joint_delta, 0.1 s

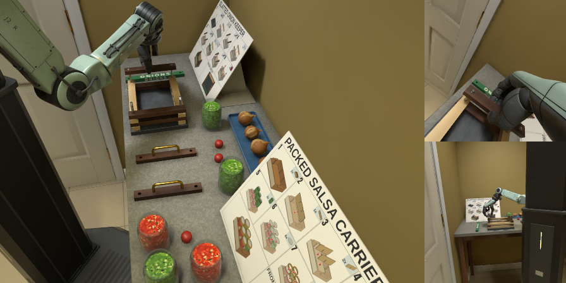R joints -84 14 93 26 -79 -45, 41 552 127, 1 1 -100, -64 77 1, 20, tips 19 37 148, 30 76 150, 8 76 150, -14 52 67. Torso joints 828. Base. Camera 674 -303 711, -28 68 -68, 91 40 2

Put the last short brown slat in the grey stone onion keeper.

R500497477503522488485t502525492i498488496m499487495r500499500 B500500500
